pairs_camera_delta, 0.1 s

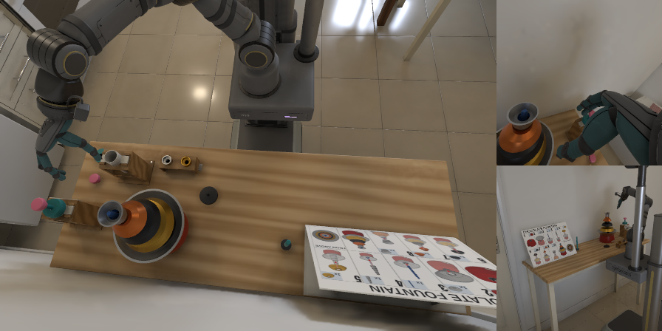R -347 0 535, 23 64 74, -87 47 -14, 64, tips 12 0 104, 18 78 105, 4 77 105. Base. Camera 823, -8 -34 -94

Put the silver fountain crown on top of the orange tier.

position x=-8 y=-15 z=+1 rotation rx=+0.1 ry=+0.0 rz=+0.0 grip=+1 thumb thumb_x=+0 thumb_y=+0 thumb_z=+0 index index_x=+0 index_y=+0 index_z=+0 middle middle_x=+0 middle_y=+0 middle_z=+0 | base forward=+0 left=+0 turn_left=+0.0
